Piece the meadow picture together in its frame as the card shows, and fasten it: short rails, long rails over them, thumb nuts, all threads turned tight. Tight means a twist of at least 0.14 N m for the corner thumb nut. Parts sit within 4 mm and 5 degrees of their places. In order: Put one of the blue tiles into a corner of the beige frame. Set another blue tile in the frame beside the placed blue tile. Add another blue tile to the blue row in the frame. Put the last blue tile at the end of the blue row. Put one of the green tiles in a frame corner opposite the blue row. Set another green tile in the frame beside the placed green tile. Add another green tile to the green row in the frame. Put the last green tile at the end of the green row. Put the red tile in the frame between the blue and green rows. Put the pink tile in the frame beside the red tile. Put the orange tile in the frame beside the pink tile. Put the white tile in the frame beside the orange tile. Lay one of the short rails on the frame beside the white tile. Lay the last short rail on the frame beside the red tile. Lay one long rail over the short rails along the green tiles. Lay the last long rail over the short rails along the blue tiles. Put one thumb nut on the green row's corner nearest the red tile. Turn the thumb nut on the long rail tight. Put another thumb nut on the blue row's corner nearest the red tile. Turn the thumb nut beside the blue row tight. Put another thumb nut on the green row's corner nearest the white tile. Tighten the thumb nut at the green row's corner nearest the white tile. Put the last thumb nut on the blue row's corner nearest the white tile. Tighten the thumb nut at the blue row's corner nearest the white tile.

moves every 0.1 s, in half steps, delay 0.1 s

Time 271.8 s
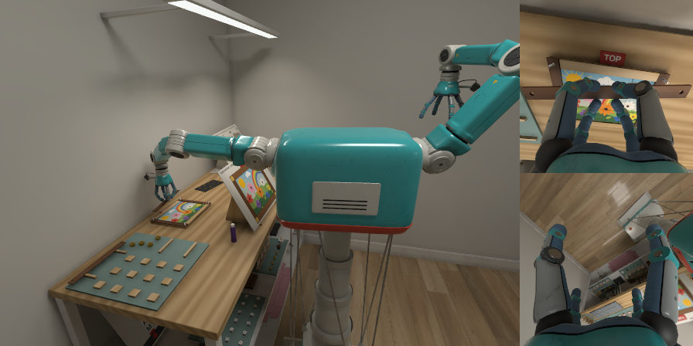C521 R672550514500600500402500517126t500427623i572500623m500572623r428500623e676507442 L380646558501600500444501583026t500520622i521500623m500480622r481500622e421565505

L573472477500508500500
L599484468500512500500
L615496462500514500500
L614510463500514497500
L602530468500514497500
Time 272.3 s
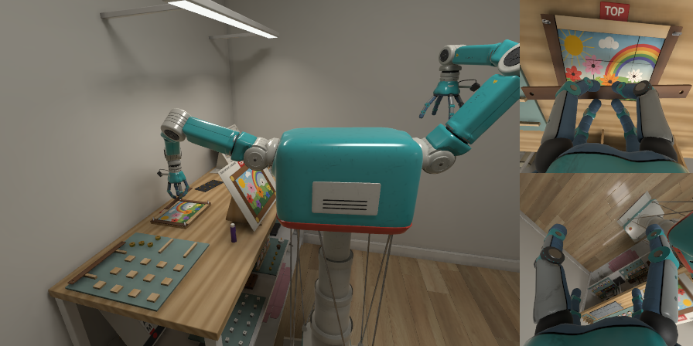C521 R672550514500600500402500517126t500427623i572500623m500572623r428500623e676507442 L400641552500600500450500587026t500520622i521500623m500480622r480500622e424544498

L579548475500512497500
L544552486
L516542494
L503520500500500500500
hold
